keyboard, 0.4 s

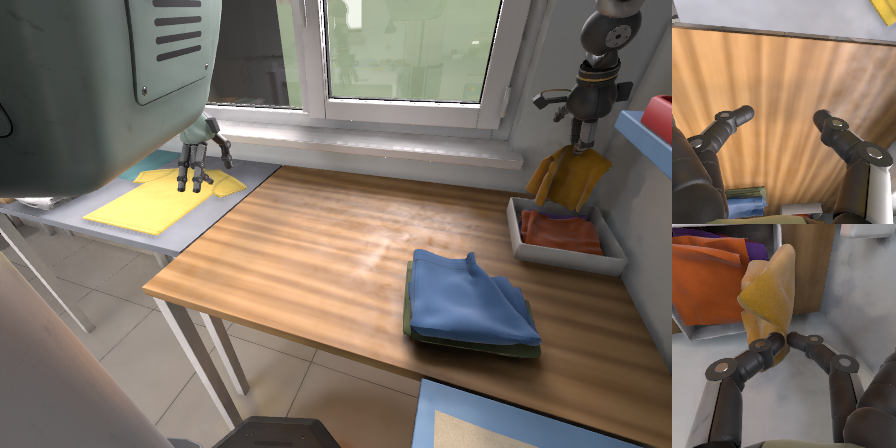R 517 276 646, 25 95 16, 28 -23 93, 0, tips 0 -8 144, 23 104 128, 0 10 145, -23 103 129. L -314 323 710, 12 99 4, 34 -8 94, 58, tips 0 39 145, 23 -103 129, 0 -37 147, -23 -103 129. Base. Camera 482, -3 58 82, 100 5 0

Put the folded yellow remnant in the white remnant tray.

R> f8 s1 k7 q4 l1
